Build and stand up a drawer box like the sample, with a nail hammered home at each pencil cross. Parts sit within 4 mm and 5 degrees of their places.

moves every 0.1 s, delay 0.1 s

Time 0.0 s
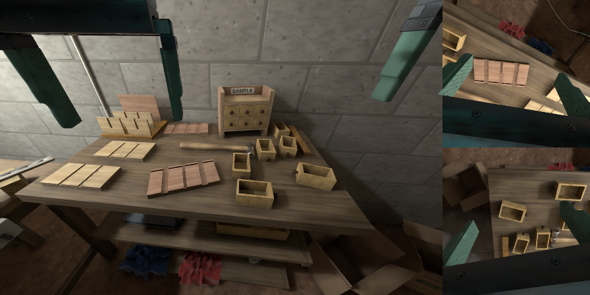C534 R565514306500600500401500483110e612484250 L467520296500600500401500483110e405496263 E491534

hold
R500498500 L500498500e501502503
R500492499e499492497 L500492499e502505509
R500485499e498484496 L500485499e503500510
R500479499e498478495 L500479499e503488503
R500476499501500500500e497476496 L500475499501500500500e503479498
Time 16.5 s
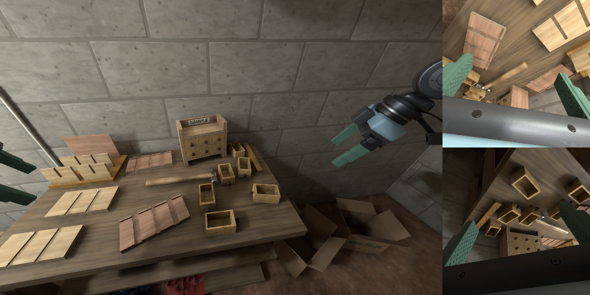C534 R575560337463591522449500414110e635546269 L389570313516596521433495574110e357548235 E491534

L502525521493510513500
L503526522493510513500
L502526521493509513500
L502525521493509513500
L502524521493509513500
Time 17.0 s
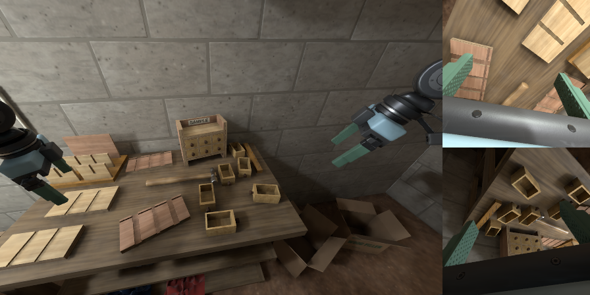C534 R575560337463591522449500414110e634546269 L389582323497600508447492585110e365551252 E491534

L502524521493510513500
L502524522493510514500e521500527
L501524522493509514500
L501523522494509513500
L502524521494509513500
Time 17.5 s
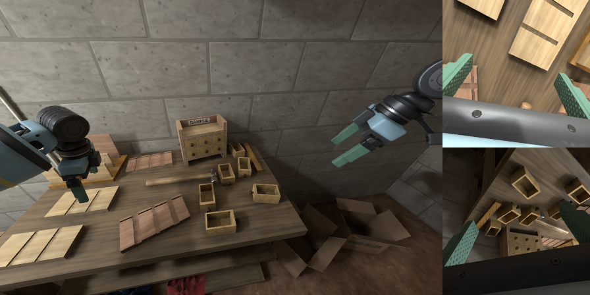C534 R575560337463591522449500414110e634546269 L390595335473596496465494594110e377552267 E491534

L502524521493510513500
L501523521494509512500
L498523517495507510500
L495523511496505507500
L492522505
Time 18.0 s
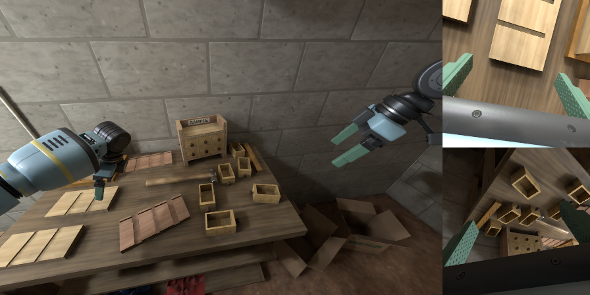C534 R575560337463591522449500414110e634546269 L390608345452588491481500598110e390556278 E491534

L492518501500501501500
L495509499
hold
L500500500
hold
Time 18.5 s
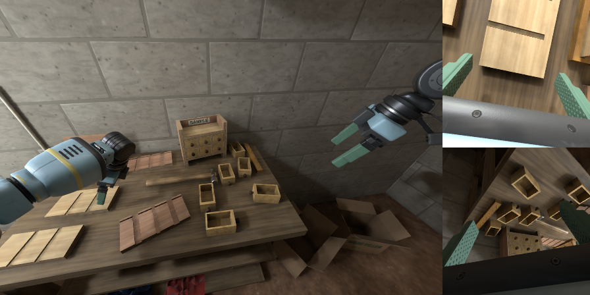C534 R575560337463590522449500414110e634546269 L387614345451587491483500599110e390558277 E491534

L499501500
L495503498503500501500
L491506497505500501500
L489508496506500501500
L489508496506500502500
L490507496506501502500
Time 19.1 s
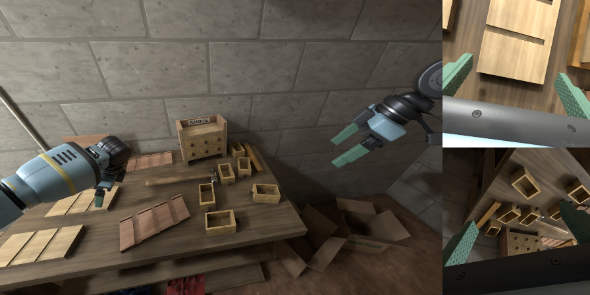C534 R575560337463590522449500414110e635546269 L384617344449586498483493598110e385560273 E491534

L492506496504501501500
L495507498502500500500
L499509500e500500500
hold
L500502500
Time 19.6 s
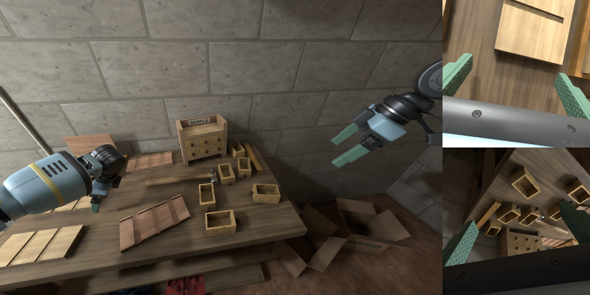C534 R575560337463591522449500414110e635546269 L381621343448585502484488598110e382561271 E491534

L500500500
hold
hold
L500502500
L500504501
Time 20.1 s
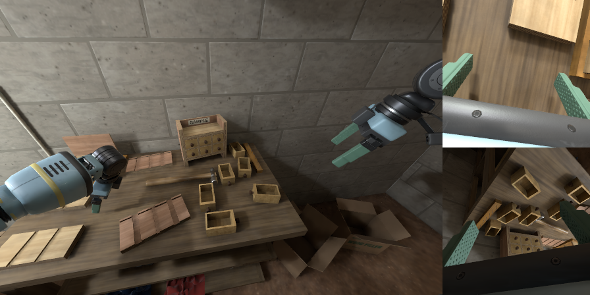C534 R575560337463590522449500414110e634546269 L381621343448585502484488598110e382561271 E491534

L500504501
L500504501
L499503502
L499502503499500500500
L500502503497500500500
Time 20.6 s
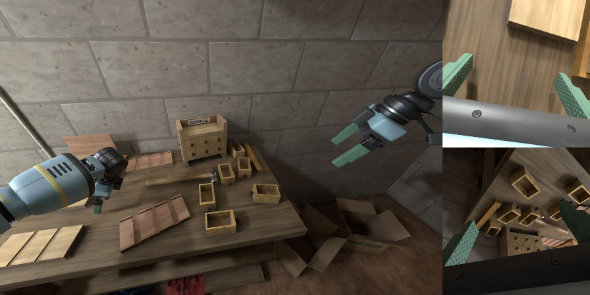C534 R575560337463590522449500414110e635546269 L380623344448586501484489598110e384562271 E491534

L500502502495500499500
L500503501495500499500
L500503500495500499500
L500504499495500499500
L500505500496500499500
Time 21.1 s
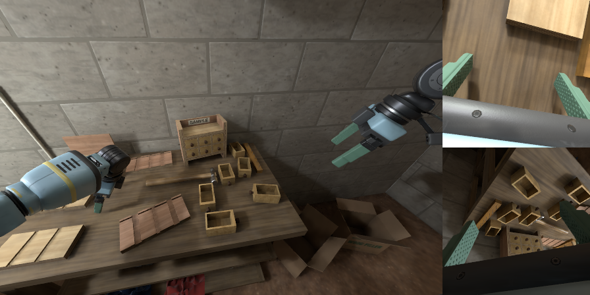C534 R575560337463590522449500414110e635546269 L380625344450586494484498599110e388562275 E491534

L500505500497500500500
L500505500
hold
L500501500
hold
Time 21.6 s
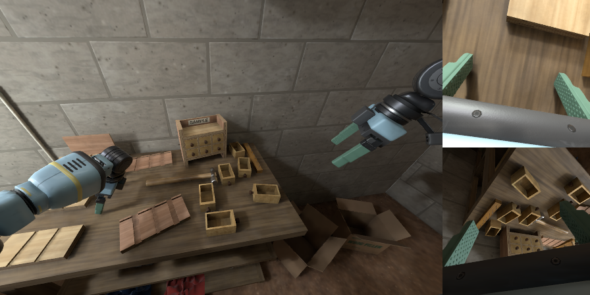C534 R575560337463590522449500414110e634546269 L380626344450586492484500599110e390563276 E491534

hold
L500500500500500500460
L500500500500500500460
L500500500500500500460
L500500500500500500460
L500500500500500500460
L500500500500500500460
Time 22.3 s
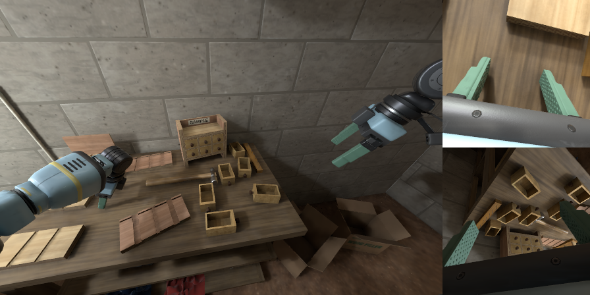C534 R575560337463590522449500414110e634546269 L380626344450586492484500599053e390563276 E491534

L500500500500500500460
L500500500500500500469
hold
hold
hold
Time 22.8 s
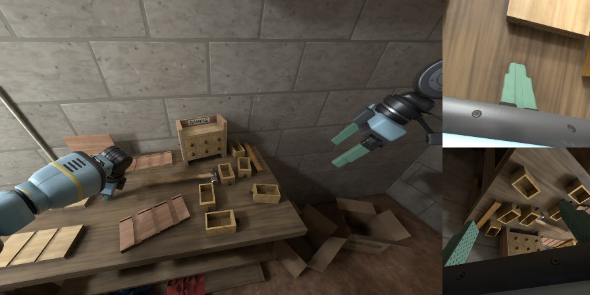C534 R575560337463590522449500414110e634546269 L380626344450586492484500599000e390563276 E491534

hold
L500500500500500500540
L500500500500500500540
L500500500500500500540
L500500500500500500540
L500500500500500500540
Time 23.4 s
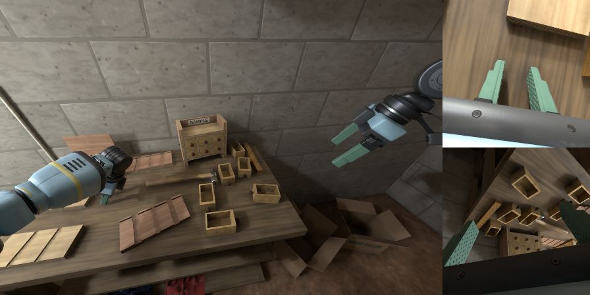C534 R575560337463590522449500414110e634546269 L380626344450586492484500599046e390563276 E491534

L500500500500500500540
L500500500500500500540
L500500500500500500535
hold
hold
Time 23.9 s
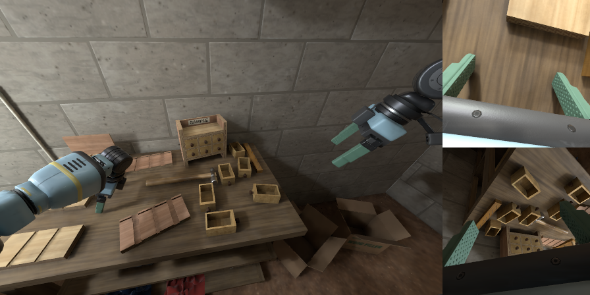C534 R575560337463590522449500414110e634546269 L380626344450586492484500599110e390563276 E491534

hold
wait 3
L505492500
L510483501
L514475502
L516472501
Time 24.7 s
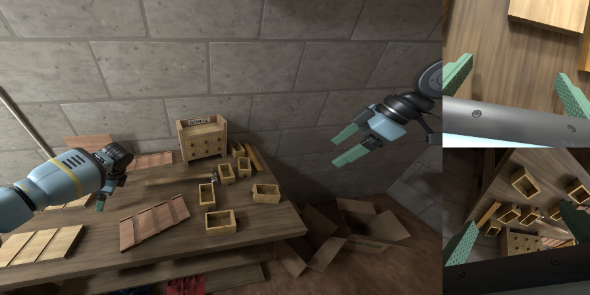C534 R575560337463590522449500414110e635546269 L384620345450586492484500599110e390561276 E491534

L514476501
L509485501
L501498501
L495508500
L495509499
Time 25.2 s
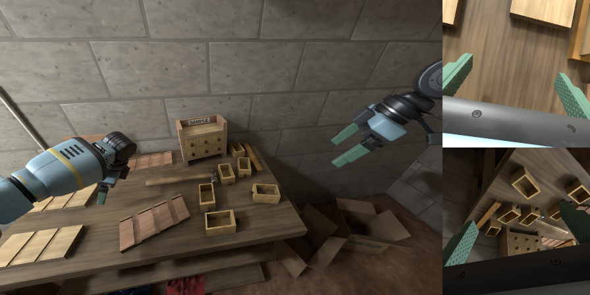C534 R575560337463590522449500414110e634546269 L387615345450586492484500599110e390559277 E491534

hold
hold
hold
L491497503
L481493506
L471489509
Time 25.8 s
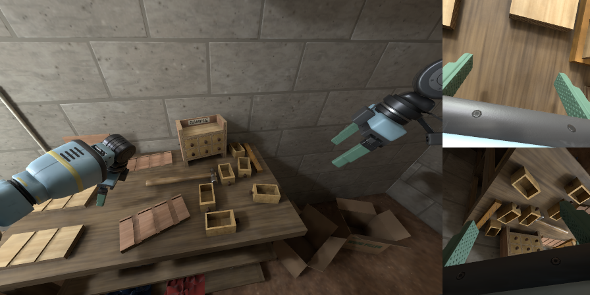C534 R575560337463590522449500414110e634546269 L384615346450586492484500599110e390558277 E491534

L466488510499499500500
L466494509
L471502507
L479510503
L487513500501500500500
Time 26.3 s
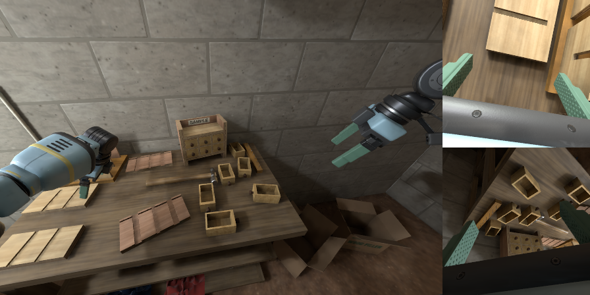C534 R575560337463590522449500414110e634546269 L368612350450586490483501598110e392557279 E491534

L494509499
hold
hold
hold
L496503498502500501500e493498496
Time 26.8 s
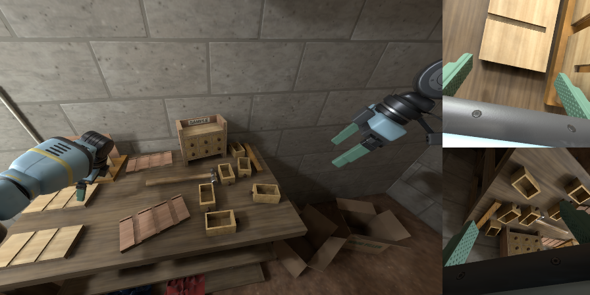C534 R575560337463590522449500414110e634546269 L365615350450586491483501599110e392558278 E491534

L492505496505500501500
L490505495506500501500
L490505495506500501500
L491505496506500501500
L493504497505500501500
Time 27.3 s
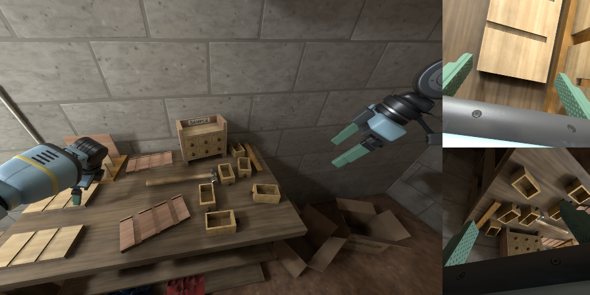C534 R575560337463590522449500414110e635546269 L361618347448585500483490598110e383559272 E491534

L497506499
L499508500
L500506500
hold
L500500500
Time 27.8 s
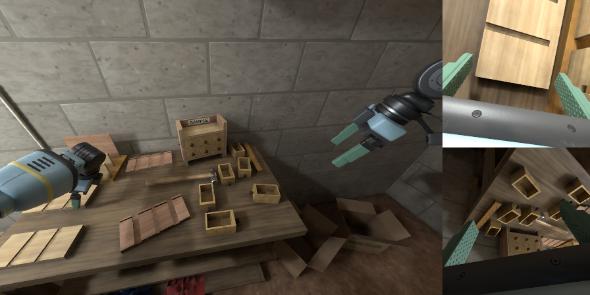C534 R575560337463590522449500414110e635546269 L360621347448585501483488598110e382560271 E491534

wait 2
L500502500
L500504500
L500505501
L500504502
L500502503
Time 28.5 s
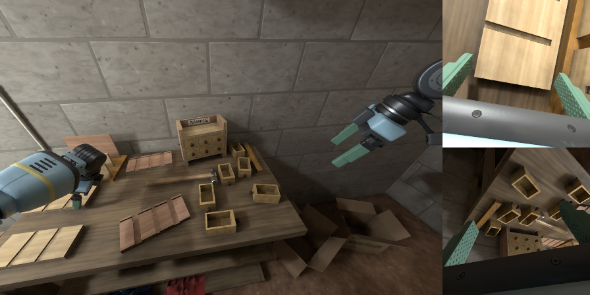C534 R575560337463590522449500414110e635546269 L360623347448585501483488598110e383561271 E491534

L499501503499500500500
L499502502497500499500
L500503501495500499500
L500503501494500499500
L500504501494500499500
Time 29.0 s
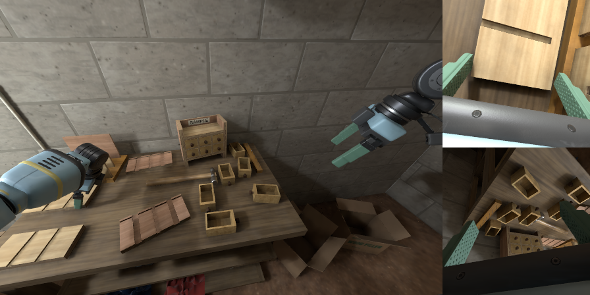C534 R575560337463591522449500414110e635546269 L359624348449586496483495598110e388562275 E491534

L500504500496500499500
L500505500497500500500
L500505500498500500500
L501505500498500500500
hold
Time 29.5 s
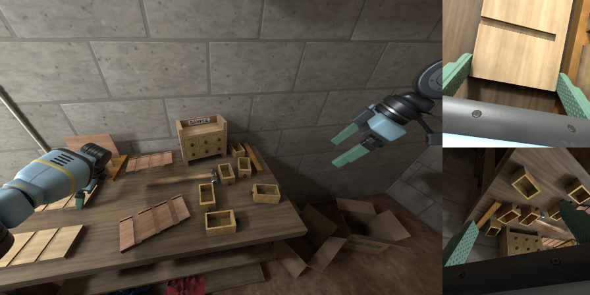C534 R575560337463590522449500414110e634546269 L359626348450586490483501598110e393563278 E491534

L500501500
hold
hold
L500500500500500500460
L500500500500500500460
L500500500500500500490
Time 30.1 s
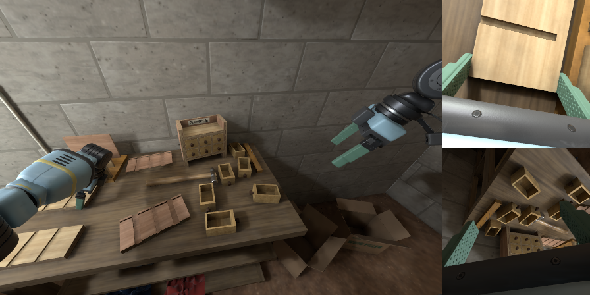C534 R575560337463590522449500414110e634546269 L359626348450586490483501598109e393563278 E491534

L500500500500500500490
L500500500500500500490
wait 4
E508500
E532500
E564500
E596500
E614500
E615500
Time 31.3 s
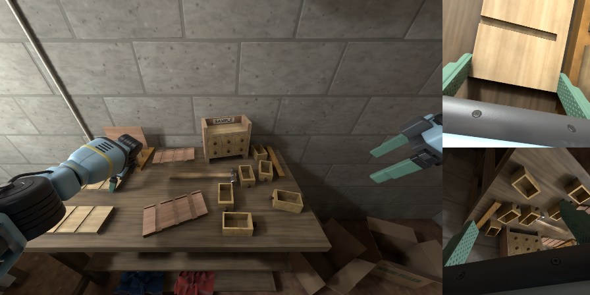C534 R601560311471590531428500431110e640546229 L397626381449586504510501599109e410563305 E507534

E598500
E565500
hold
hold
hold
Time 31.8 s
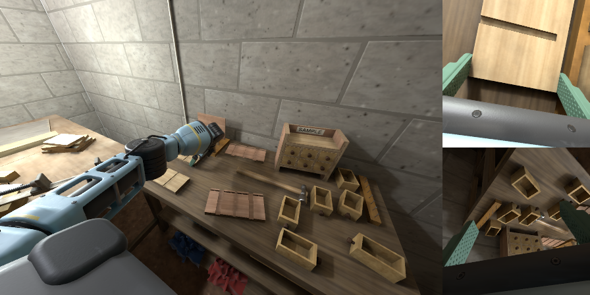C534 R625560262486590540406500466110e627546172 L466626409455586525550501587109e447563334 E531535

hold
hold
hold
R500500500501497501500 L500490500
R499500500503494502500 L501479499500500499500
R498499500505491504500 L507469493499499496500
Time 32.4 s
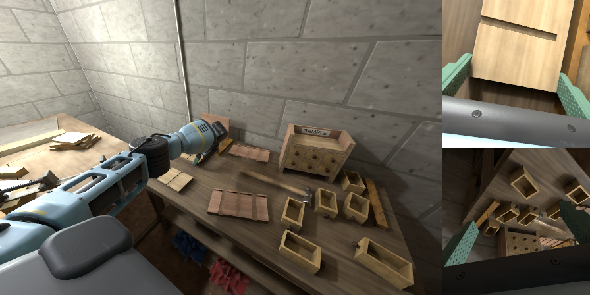C534 R625560261483590541407499463110e626547170 L467622409456586525550501586109e446561334 E531535

R498499500506489505500 L514465485497499493500
R498499500507487505500 L522467478496498489500e481484503
R498499500508486505500 L527472473495497485500e481486503
R497499500508485505500 L528475470494497484500
R497499500507485506500 L527476470494497484500
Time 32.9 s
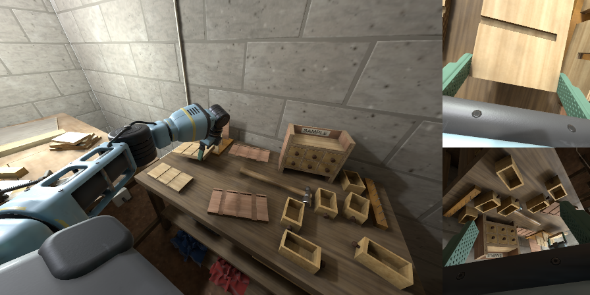C534 R623560261462580546421497438110e626548169 L481605396479597515545496589109e436554336 E531535

R497499500507486506500 L527476471494497484500
R497499500507486505500 L526476471493497484500
R497499499507487505500 L526476471493497483500
R498499499506489505500 L525478471494497484500
R498499499505491504500 L524478471494497484500e487500499
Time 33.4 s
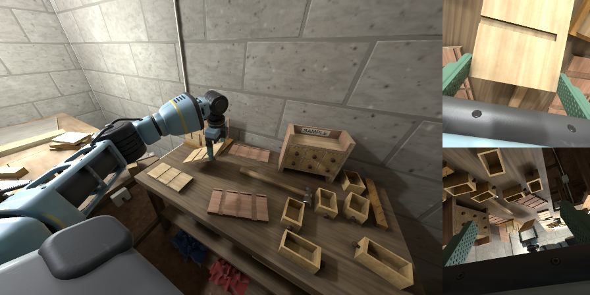C534 R622559261443570544438499421110e626550171 L495593380509600503538494592109e428554336 E531534

R499500500503493502500 L523478472494497483500e485501498
R499500500502496501500 L522478472494497483500e486502498
L522479472494497484500
L522480472494497484500
L520480473494497483500
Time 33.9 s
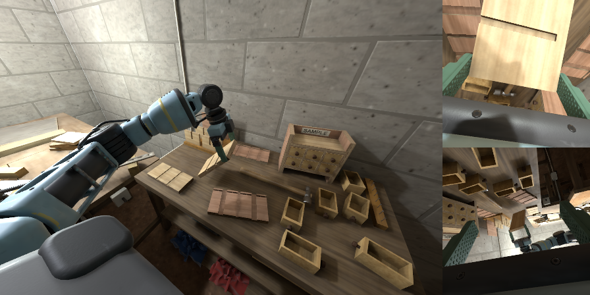C534 R621559261440568542443500418110e626551172 L506583367536593495531493595109e421555335 E531535

L519481473493498483500
L519482473494497484500
L519483473494497484500
L519483473494497484500
L518484473494497483500e487509495
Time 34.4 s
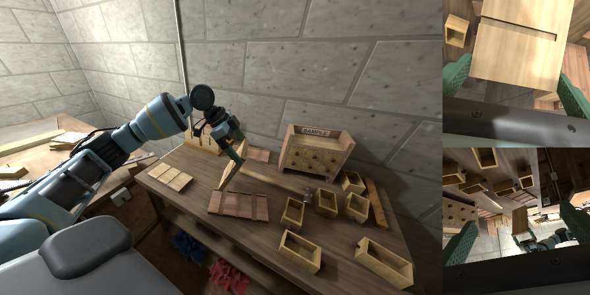C534 R621559261440568542442500418110e626551172 L516574352564576488523495597109e415561332 E531534

L517485473494497483500
L516486474494497484500
L515489475494498486500
L513497480495498488500
L509507486497499491500
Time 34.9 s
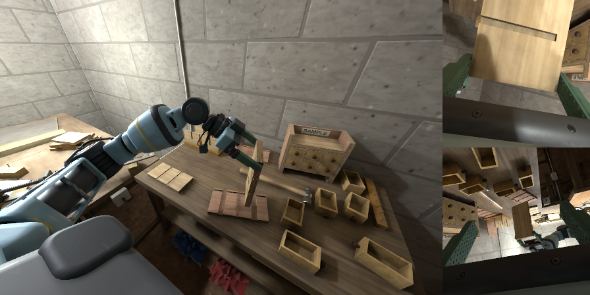C534 R621559261440568542442500418110e626551172 L525568339583554486517500598109e410567330 E531535

L505513492499499495500
L501514498
L500509500
hold
hold
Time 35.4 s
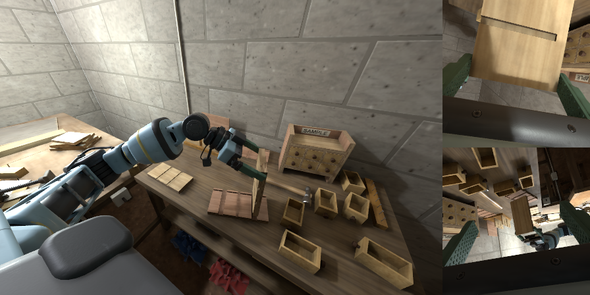C534 R621559261440568542442500418110e626551172 L526573337585550486516500599109e409571328 E531535

L501505500
L501510500500500501500
L501512500
L501508501500500501500
L501504500
L500501500
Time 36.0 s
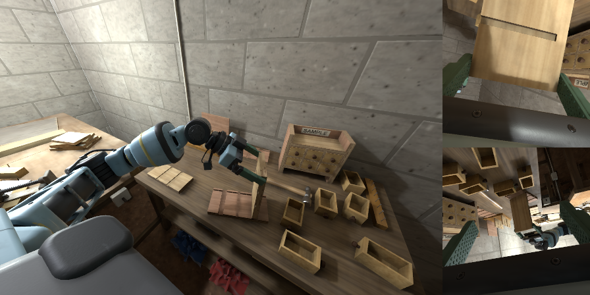C534 R621559261440568542442500418110e626551172 L527578337584552486517500599109e409573328 E531535

hold
hold
L500499500
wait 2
L500500500
L500501500
L500502500
L500502500
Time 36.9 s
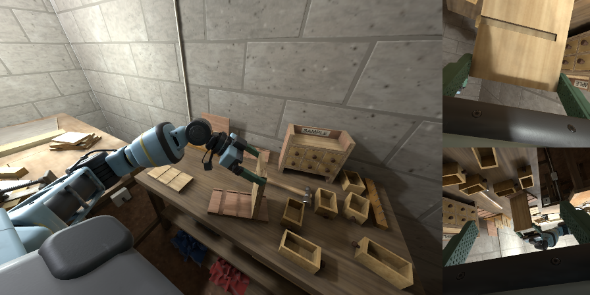C534 R621559261440568542442500418110e626551172 L527579337584552486517500599109e409573328 E531535

L500502500
L500502500
L500502500
L500502500
hold
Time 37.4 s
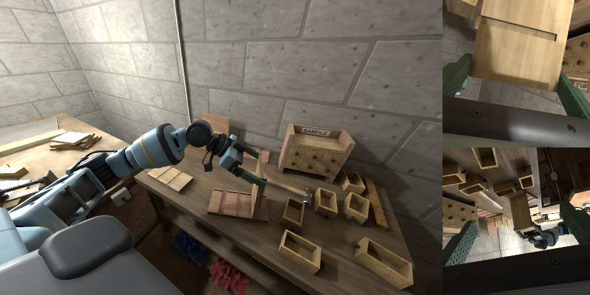C534 R621559261440568542442500418110e626551172 L527580337584552486516500599109e409573327 E531535

hold
L500501500500500500510
hold
hold
hold
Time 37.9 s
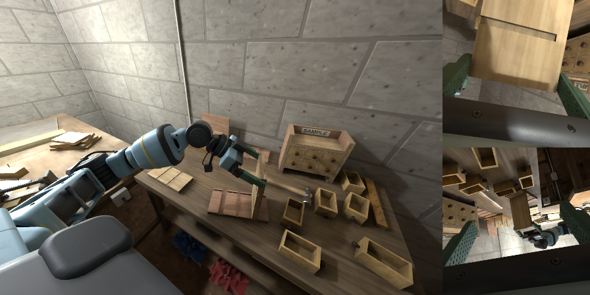C534 R621559261440568542442500418110e626551172 L527580337585552486517500599110e409574327 E531535

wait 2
L500494500
L499486500e500491503
L499478500
L500474500501500500500
L500471503503501504500
